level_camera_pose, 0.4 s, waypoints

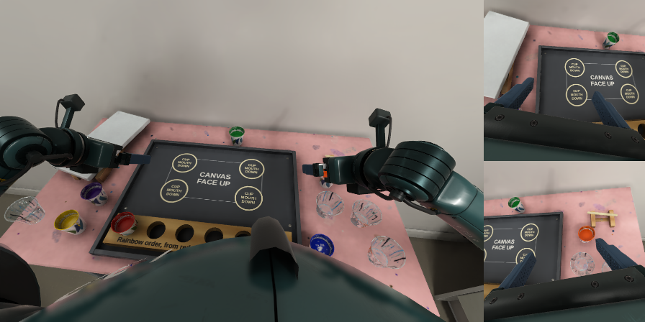R 205 372 295, -7 77 64, 99 0 10, 110. L -284 379 342, 21 77 60, 95 0 -32, 107. Base. Head 6 50. Camera 554, 0 77 64, 100 0 0
R551593324493577564599500510110 L429595335521577560595500468107 B500500500 E500500

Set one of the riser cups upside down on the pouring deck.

L407602330505577563600500493101
